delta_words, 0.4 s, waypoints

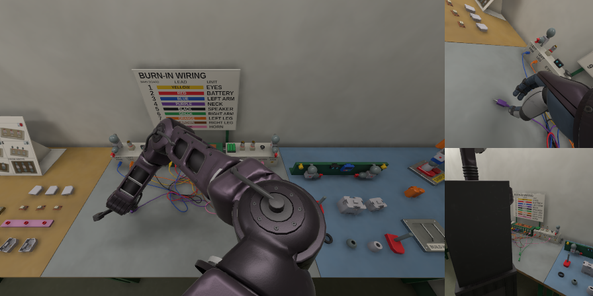R -370 638 296, -9 99 -5, -46 0 89, 19, tips 13 23 104, 20 55 105, 6 55 106, -8 34 55, -18 33 50. Base. Head -60 46. Camera 714, 0 72 69, 100 0 0

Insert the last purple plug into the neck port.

R left 12 down 64 away 9 ccw 10 open 7t500497500i500503500m500503499r500500500l501500499 B500500500 E501500
